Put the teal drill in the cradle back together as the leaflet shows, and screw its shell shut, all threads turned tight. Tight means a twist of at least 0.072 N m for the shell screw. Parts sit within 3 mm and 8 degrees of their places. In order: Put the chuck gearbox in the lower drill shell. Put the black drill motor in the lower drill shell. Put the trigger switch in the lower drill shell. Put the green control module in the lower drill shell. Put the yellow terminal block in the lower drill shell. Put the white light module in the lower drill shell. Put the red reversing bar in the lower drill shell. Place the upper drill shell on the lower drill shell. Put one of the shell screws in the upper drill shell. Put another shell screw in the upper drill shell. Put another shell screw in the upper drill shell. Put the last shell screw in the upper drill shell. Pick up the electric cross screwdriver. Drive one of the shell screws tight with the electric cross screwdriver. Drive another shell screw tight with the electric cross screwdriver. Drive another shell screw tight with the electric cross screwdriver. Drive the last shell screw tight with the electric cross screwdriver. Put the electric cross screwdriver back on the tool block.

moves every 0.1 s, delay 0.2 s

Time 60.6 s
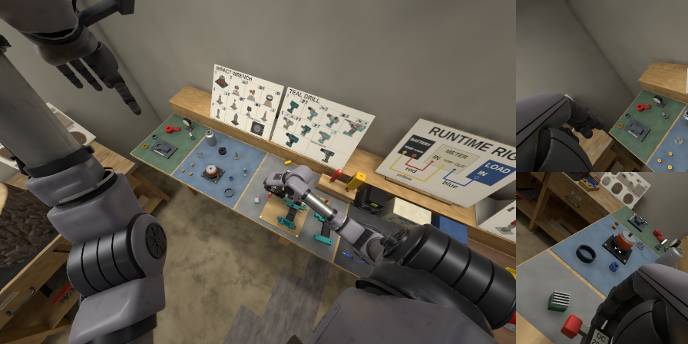C560 R518702336500600499410501544022t515528624i522565625m505566625r488542556l472539552e590650264 L431558326500600500568500427096t515512623i526395624m505394625r484394622l460398603e451571255 E458561

R519501483501535499500
R518501484500533499500
R519501484500534499500
R519501484500533499500
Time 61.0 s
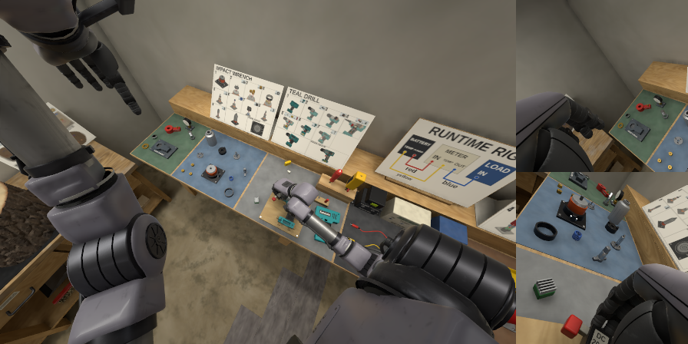C560 R526702329499600500443500582022t515528624i522565625m505566625r488542556l472539552e590651245 L431558326500600500568500427096t515512623i526395624m505394625r484394622l460398603e451571255 E458561

R518501484500533499500
R518502485500534499500
R518504484500533499500
R517505485500531499500
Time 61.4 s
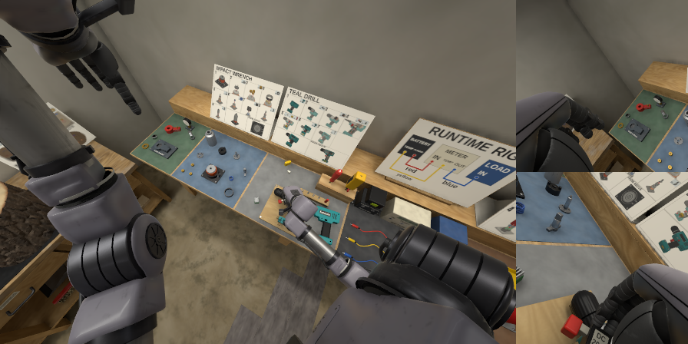C560 R535702321499600500497500600022t515528624i522565625m505566625r488542556l472539552e583651229 L431558326500600500568500427096t515512623i526395624m505394625r484394622l460398603e451571255 E458561

R514507487499527499500
R511510490499521499500
R507515494500513499500
R502517497
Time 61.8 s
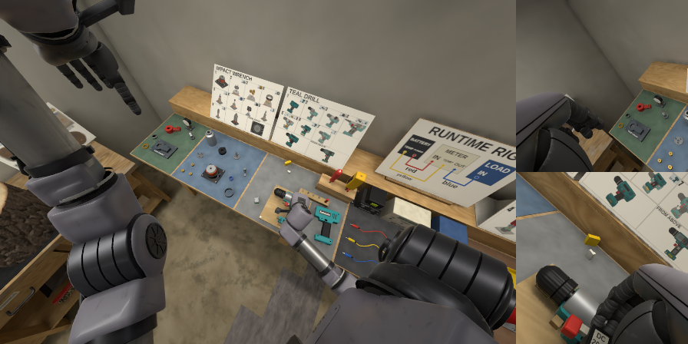C560 R541704316499600500535501594022t515528624i522565625m505566625r488542556l472539552e579650225 L431558326500600500568500427096t515512623i526395624m505394625r484394622l460398603e451571255 E458561

R500511499
R500504500499500500500
hold
hold
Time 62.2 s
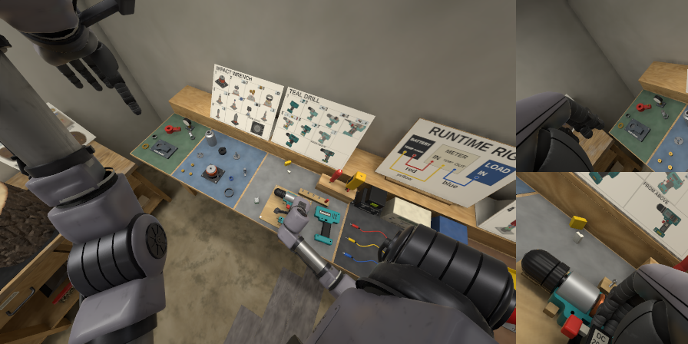C560 R543710314499600500545500589022t515528624i522565625m505566625r488542556l472539552e577651224 L431558326500600500568500427096t515512623i526395624m505394625r484394622l460398603e451571255 E458561

hold
R500501500501500501500
R500503500501501502500
R500504500
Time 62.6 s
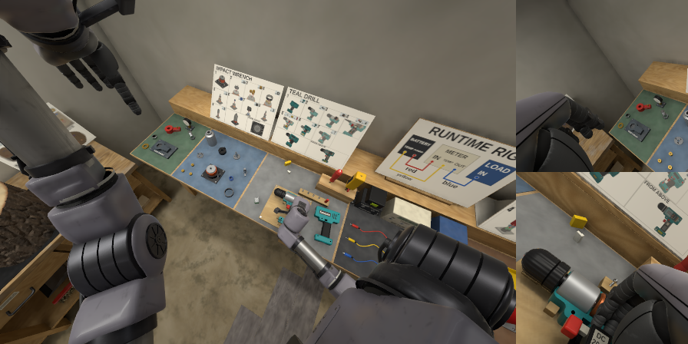C560 R543710314499600500546501589022t515528624i522565625m505566625r488542556l472539552e577651225 L431558326500600500568500427096t515512623i526395624m505394625r484394622l460398603e451571255 E458561

R500504500
R500505500
R500505500
R500504500
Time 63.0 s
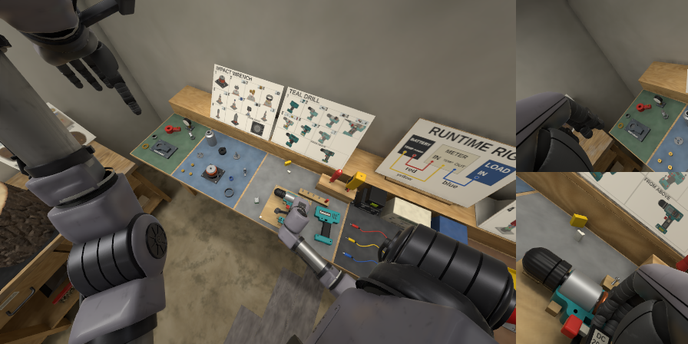C560 R543712314498600500546501589022t515528624i522565625m505566625r488542556l472539552e578651225 L431558326500600500568500427096t515512623i526395624m505394625r484394622l460398603e451571255 E458561

R500505500
R500505500
R500504500
hold
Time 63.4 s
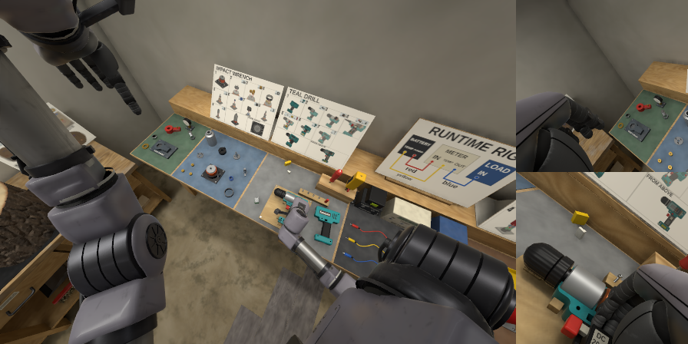C560 R543714314498600500546501589022t515528624i522565625m505566625r488542556l472539552e578651225 L431558326500600500568500427096t515512623i526395624m505394625r484394622l460398603e451571255 E458561

R500500500
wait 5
Rt503520494i499489497m500491496r500501499l500501499
Rt501506499i500497499m500497499r500501500l500500499
Rt500499500i500501500m500501500r500499500l500499500
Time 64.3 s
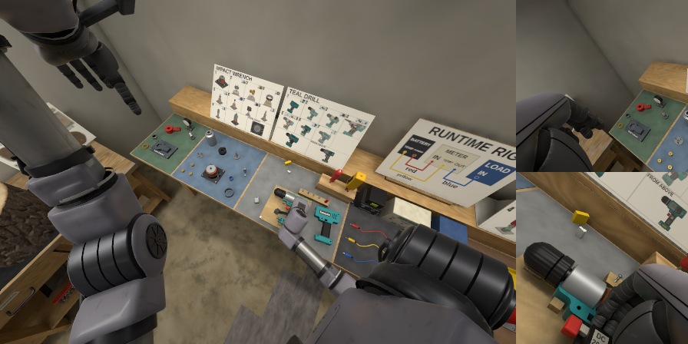C560 R543714315497600500546501589022t515528624i522565625m505565625r488542556l472539552e578651225 L431558326500600500568500427096t515512623i526395624m505394625r484394622l460398603e451571255 E458561

Rr500499501l500499501
Ri500501500m500501500
Rt500500499i500501500m500501500
Rt500498500i500504500m500503500
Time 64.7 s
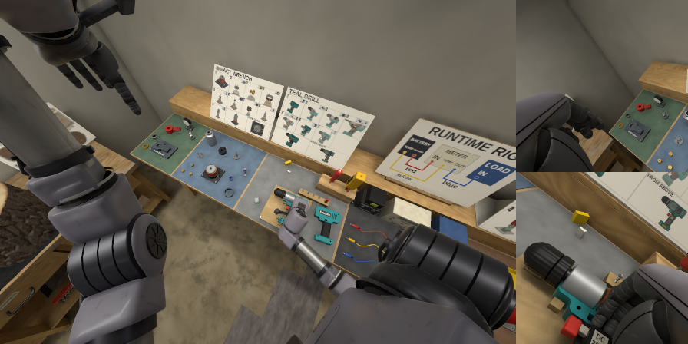C560 R543714315497600500546501589026t515526624i522566625m505567625r488542556l473539552e578651225 L431558326500600500568500427096t515512623i526395624m505394625r484394622l460398603e451571255 E458561

Rt500496500i501505500m500504500
Ri501506500
Rt500498500
hold
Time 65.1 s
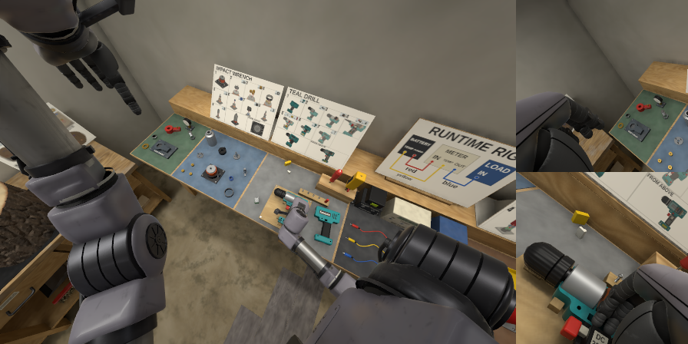C560 R543714315497600500546501589031t515524624i522569625m505570625r488542557l473539552e578651225 L431558326500600500568500427096t515512623i526395624m505394625r484394622l460398603e451571255 E458561

Ri500499500
hold
Ri500498500
hold
R500497500t500498500i500501500m500502500r500499502l500500502
R500484499t500499500m500503500r500499505l500499504
R498473500500497500500m500502500r500498506l500499505
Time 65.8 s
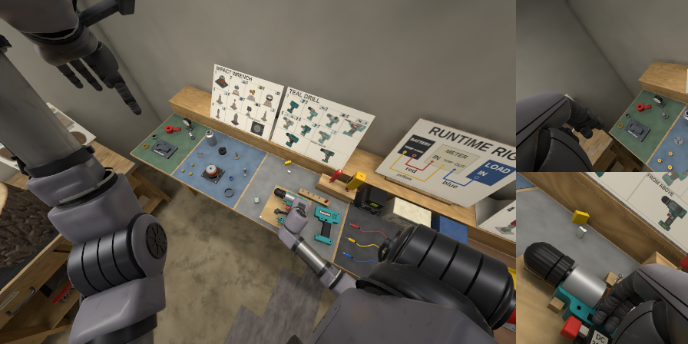C560 R543713315497600500546501589035t515522624i523571625m505572625r488541557l473539552e578651225 L431558326500600500568500427096t515512623i526395624m505394625r484394622l460398603e451571255 E458561

R490473504500486500500m500499500r500499506l500499505
R482479509500475499500m500499500r500500504
R479488511500469499500r500500503l500500502
R478495511500467500500l500500501
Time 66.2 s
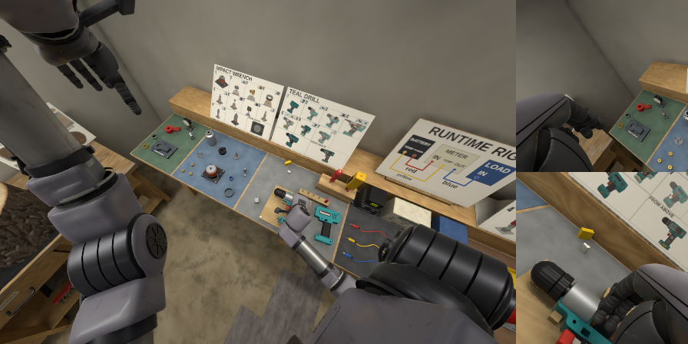C560 R539703316498600500528501596037t515521624i523572625m505572625r489540564l473538558e578650224 L431558326500600500568500427096t515512623i526395624m505394625r484394622l460398603e451571255 E458561

R479499511500468500500r500500501
R478500511500467500500
R478501511500467501500
R477502511500467501500
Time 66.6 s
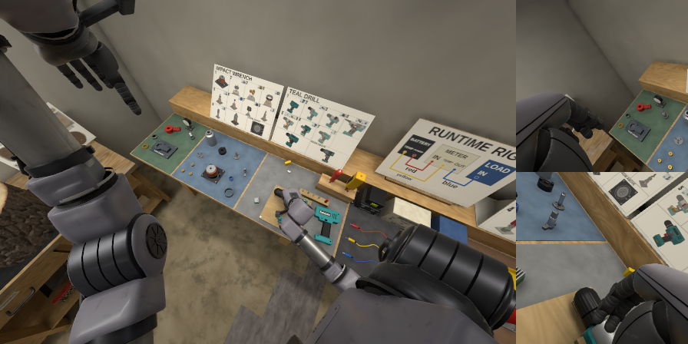C560 R530701321500600499480501598037t515521624i523572625m505572625r489540566l473538559e581651230 L431558326500600500568500427096t515512623i526395624m505394625r484394622l460398603e451571255 E458561

R478503511500468500500
R478503511500466500500
R478502511500466500500
R478502511499467501500
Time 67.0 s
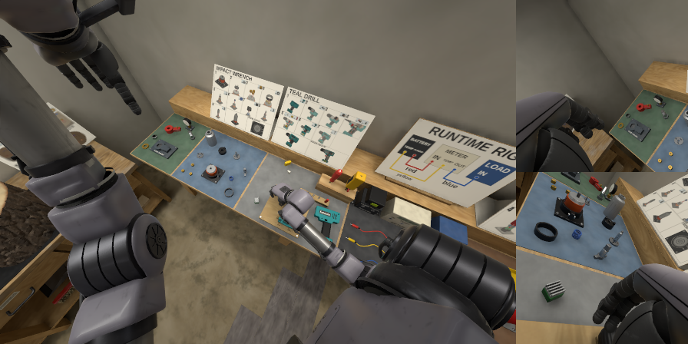C560 R521702325500600500440500580037t515521624i523572625m505572625r489540566l473538559e583652239 L431558326500600500568500427096t515512623i526395624m505394625r484394622l460398603e451571255 E458561

R478502511499468501500
R479502511500468500500
R479502510499468500500
R481502510499470500500
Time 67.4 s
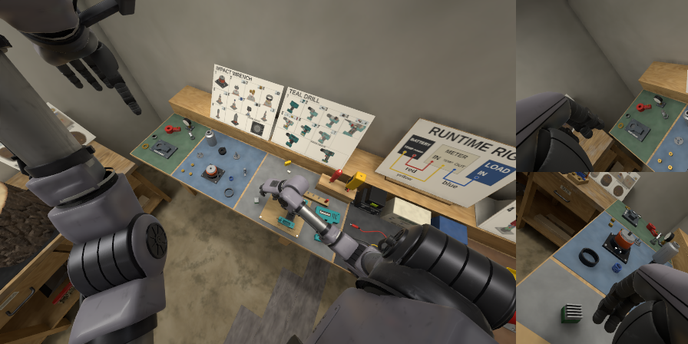C560 R511703329501600500409500542037t515521624i523572625m505572625r489540566l473538559e583653254 L431558326500600500568500427096t515512623i526395624m505394625r484394622l460398603e451571255 E458561

R483502509499474501500
R486503507499480501500
R491503505500486500500
R494502503500490500500
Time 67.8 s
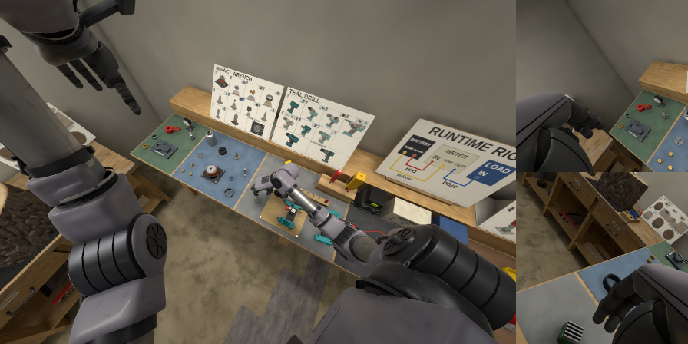C560 R503704333500600500400500499037t515521624i523572625m505572625r489540566l473538559e573652271 L431558326500600500568500427096t515512623i526395624m505394625r484394622l460398603e451571255 E458561

R497501501
R499501501500499500500
hold
hold
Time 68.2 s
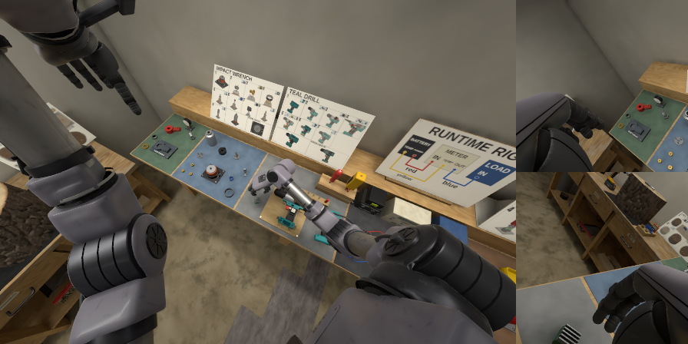C560 R501705334500600500401500489037t515521624i523572625m505572625r489540566l473538559e570652274 L431558326500600500568500427096t515512623i526395624m505394625r484394622l460398603e451571255 E458561

R496510496
R492520492
R490523490
R491521493
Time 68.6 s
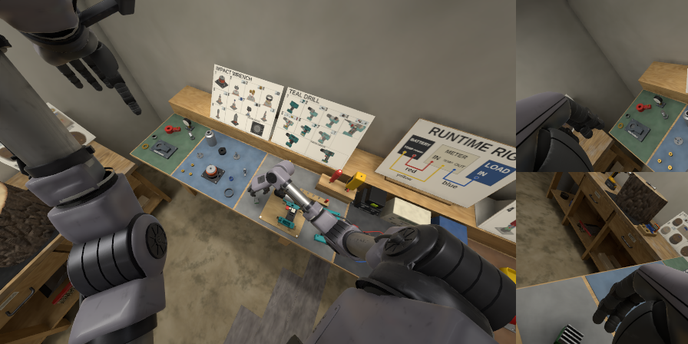C560 R500708333500600500401500489037t515521624i523572625m505572625r489540566l473538559e569652273 L431558326500600500568500427096t515512623i526395624m505394625r484394622l460398603e451571255 E458561

R494519495
R497517497
R499514499
R500510500
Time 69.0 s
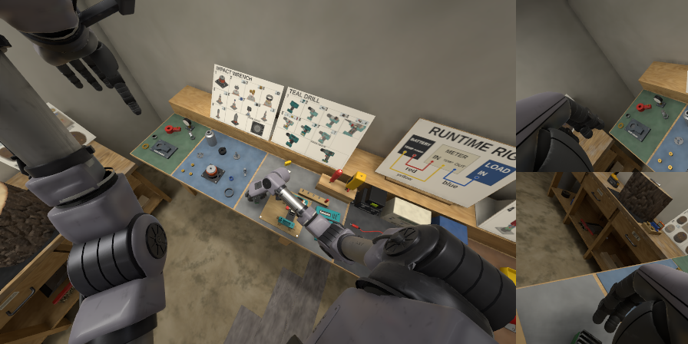C560 R496718330500600500401500490037t515521624i523572625m505572625r489540566l473538559e563654270 L431558326500600500568500427096t515512623i526395624m505394625r484394622l460398603e451571255 E458561

hold
hold
R500500500
hold
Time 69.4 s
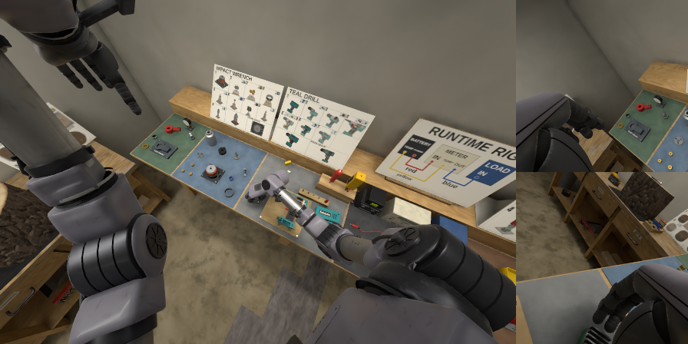C560 R496721330500600500401500490037t515521624i523572625m505572625r489540566l473538559e562654270 L431558326500600500568500427096t515512623i526395624m505394625r484394622l460398603e451571255 E458561

Rt500501500i500498500m500499500
Rt500505500i500495500m500496500
hold
Ri500495500m500496500
Rt500504500i500495500m500496500
Rt500504500i500495500m500496500
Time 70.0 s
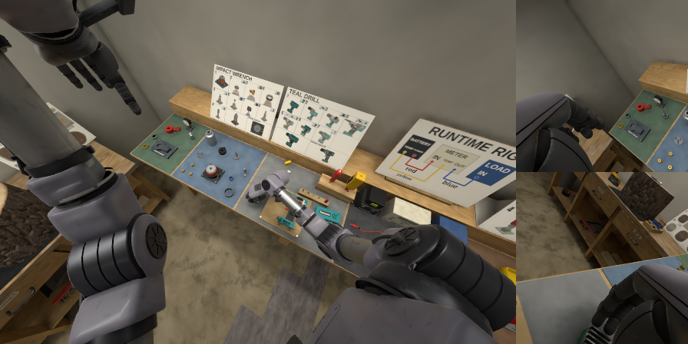C560 R496721330500600501401500490029t515525624i522568625m505569625r489540566l473538559e562654270 L431558326500600500568500427096t515512623i526395624m505394625r484394622l460398603e451571255 E458561

Ri500495500m500496500
Rt500504500i500495500m500496500
Rt500499500i500499500m500496500
Rm500495500
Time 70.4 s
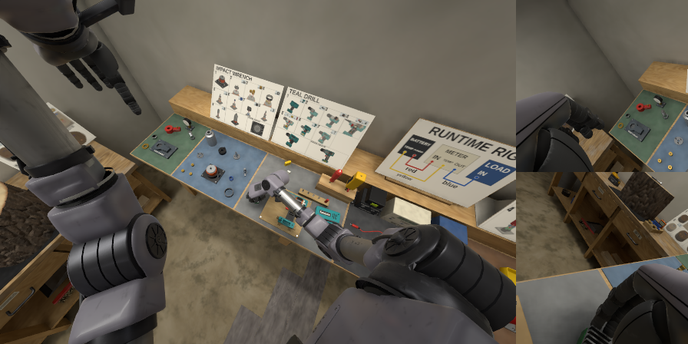C560 R496721330500600500401500490021t515528624i522563626m505564625r489540566l473538559e562654270 L431558326500600500568500427096t515512623i526395624m505394625r484394622l460398603e451571255 E458561

Rt501507498i500495498m500498499
Rt502519495i499490497m500495497r500500498l500500498
Rt503529490i499486495m500491495r500500497
Rt503529489i499485495m500489495l500500497
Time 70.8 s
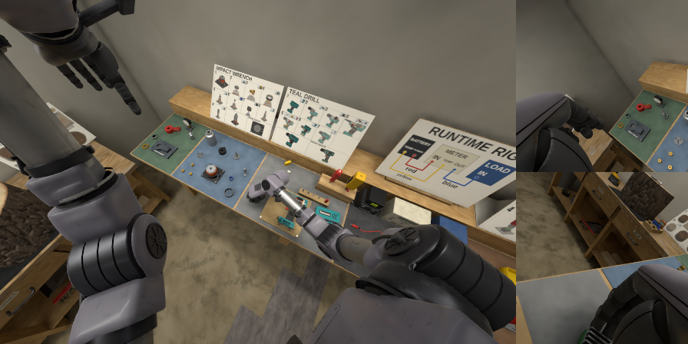C560 R496721330500600501401500490019t515528624i522562625m505562625r489540566l473538559e562654270 L431558326500600500568500427096t515512623i526395624m505394625r484394622l460398603e451571255 E458561

Rm500488495r500500497
Ri499484495r500500497l500500498
Rl500500498
Ri499484494r500500497l500500498
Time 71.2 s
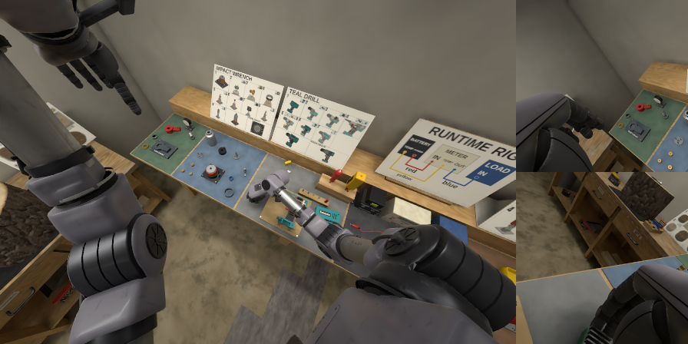C560 R496721330500600500401500490016t514531624i522562625m505562625r489540562l473538556e562654270 L431558326500600500568500427096t515512623i526395624m505394625r484394622l460398603e451571255 E458561

hold
R500498500r500501497l500501498
R500487500
R502473499
R509463495500504500500t505527490r500501499l500501498
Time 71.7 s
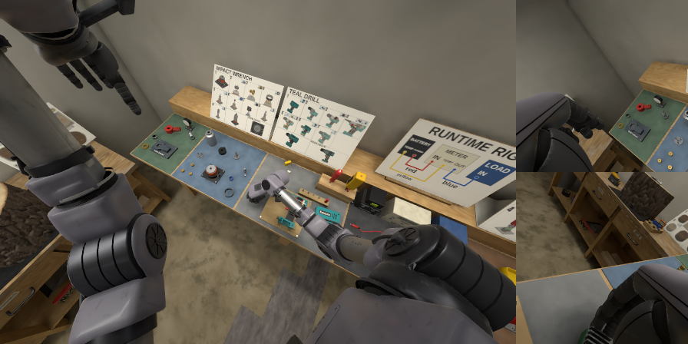C560 R496720330500600500401500490016t514531624i522561626m505562625r489540558l473538554e562654270 L431558326500600500568500427096t515512623i526395624m505394625r484394622l460398603e451571255 E458561

R519460489499508500500
R534472481499513500500
R545486475500517500500r500501499l500501499
R551496470500519500500
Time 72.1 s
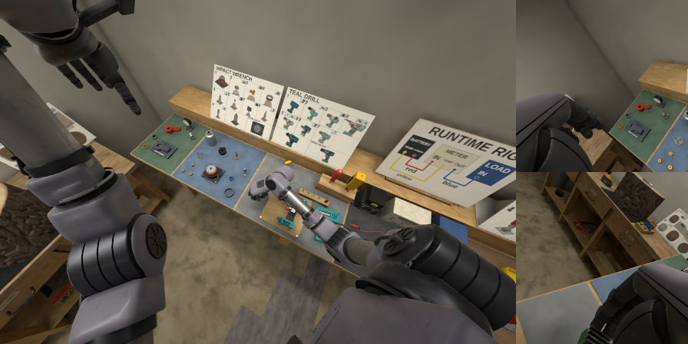C560 R501706328500600500400500495016t514531624i522561626m505562625r488542557l472539551e571654266 L431558326500600500568500427096t515512623i526395624m505394625r484394622l460398603e451571255 E458561

R551499471500520500500
R548501473500519500500
R545504474500517500500
R537508479500515500500
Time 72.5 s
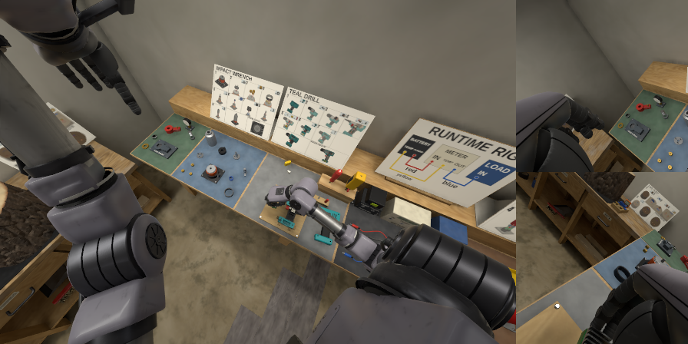C560 R524702315500600501404500526016t514531624i522561626m505562625r488543556l472540550e605644249 L431558326500600500568500427096t515512623i526395624m505394625r484394622l460398603e451571255 E458561

R529512484500511500500
R515515491500506500500
R506516497
R499510500
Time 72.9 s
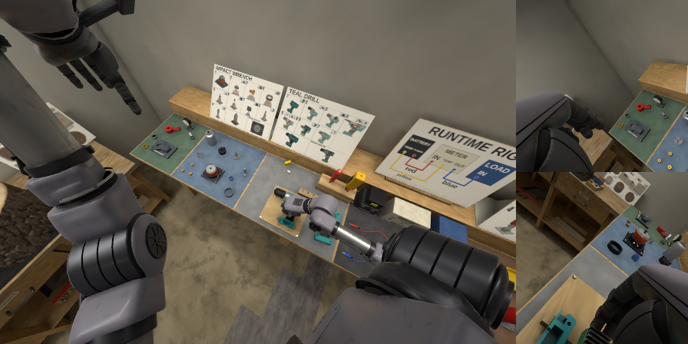C560 R539705307500600500410500545016t514531624i522561626m505562625r488543556l472540550e615637240 L431558326500600500568500427096t515512623i526395624m505394625r484394622l460398603e451571255 E458561

hold
hold
hold
hold
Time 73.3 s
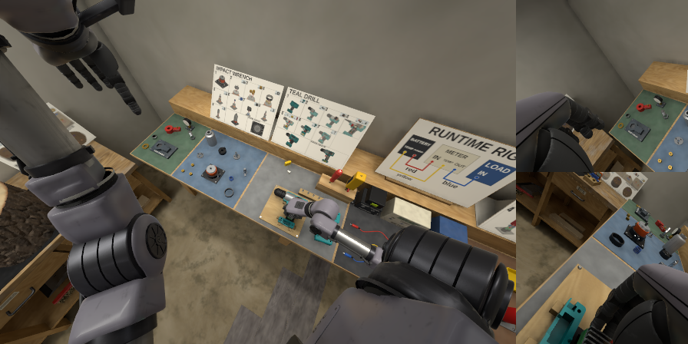C560 R539709306500600500411500545016t514531624i522561626m505562625r488543556l472540550e613638239 L431558326500600500568500427096t515512623i526395624m505394625r484394622l460398603e451571255 E458561

R501501500499500501500
R501502501498500502500
R501503501498500502500
R500504500
R500505500
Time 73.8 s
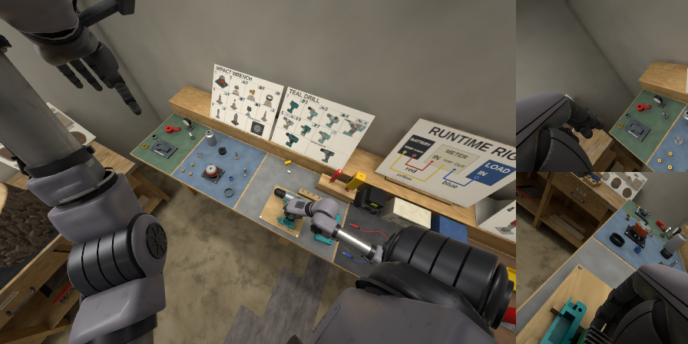C560 R539710307498600498411499545016t514531624i522561626m505562625r488543556l472540550e614637241 L431558326500600500568500427096t515512623i526395624m505394625r484394622l460398603e451571255 E458561

R500506500
R500505500
R500505500
R500505500
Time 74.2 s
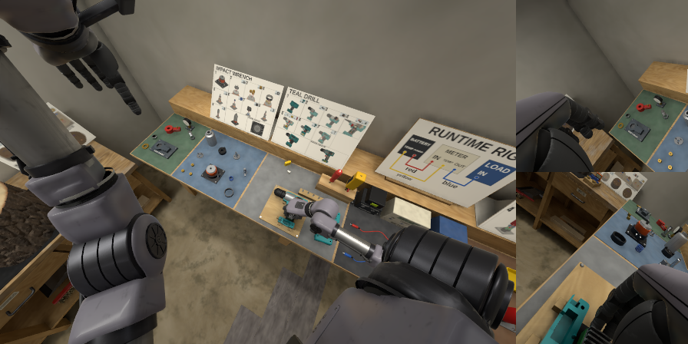C560 R539712307498600498411499545016t514531624i522561626m505562625r488543556l472540550e614638241 L431558326500600500568500427096t515512623i526395624m505394625r484394622l460398603e451571255 E458561

R500505500
R500503500
R500500500
hold
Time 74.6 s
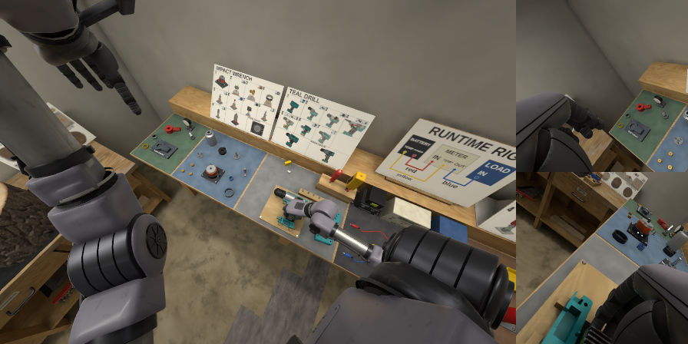C560 R539714307498600498411499545016t514530624i522561626m505562625r488543556l472540550e612639240 L431558326500600500568500427096t515512623i526395624m505394625r484394622l460398603e451571255 E458561

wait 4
Rt504526490m500489495
Rt502513497i499493498m500494498
Rt500499500i500501500m500499500
Rm500501500
Ri500501500
Rt500500499i500501500m500501500
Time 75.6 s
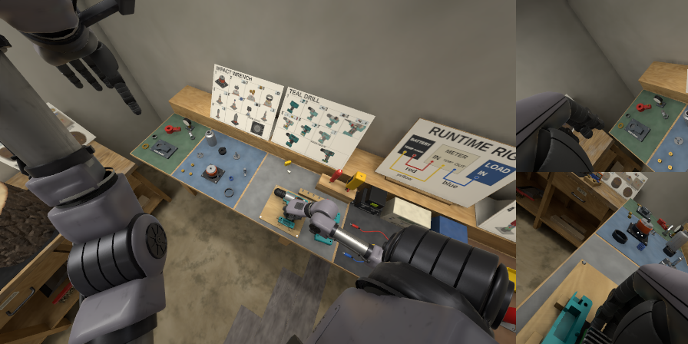C560 R539714307498600498411499545019t514528625i522562626m505562625r488543556l472540550e612639240 L431558326500600500568500427096t515512623i526395624m505394625r484394622l460398603e451571255 E458561

Rt500499500i500502500m500502500
Rt500496500i501506500m500506500r500500501l500500501
Ri501507500m500507500r500499505l500499504
Rt501498500i501507499m500504500r500497506l501498506
Ri500502500r500498507l501498506
